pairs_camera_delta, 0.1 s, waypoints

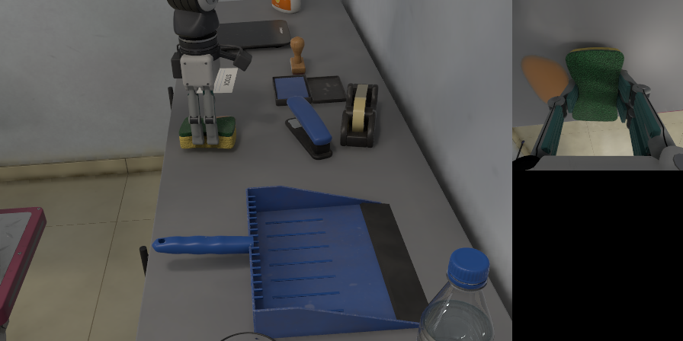R -86 -79 1054, 5 83 55, -9 56 -83, 47. Camera 552, -5 -83 -55

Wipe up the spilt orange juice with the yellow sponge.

position x=-6 y=+5 z=+14 rotation rx=-0.2 ry=-2.5 rz=-1.6 grip=-2
